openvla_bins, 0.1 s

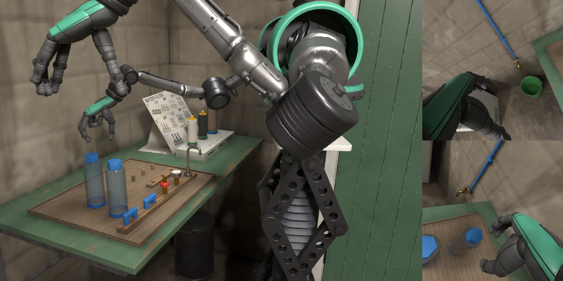R -359 -11 1048, -1 95 30, -97 7 -23, 52, tips 15 13 124, 24 80 125, 7 80 125, -10 40 66, -22 39 59. L -205 -87 534, -1 95 30, 100 3 -7, 96, tips 15 12 123, 21 -106 124, 4 -106 125, -13 -107 122, -28 -104 102. Base. Camera 542, 1 -95 -30

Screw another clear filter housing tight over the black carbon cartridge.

125 135 124 128 123 127 137 128 128 128 128 128 128 128 128 128 128 128 128 128 128 128 128 128 128 128 128 128 255 128 128 128 128 128 128 128 128 128 128 128 128 128 128 128 128 128 128
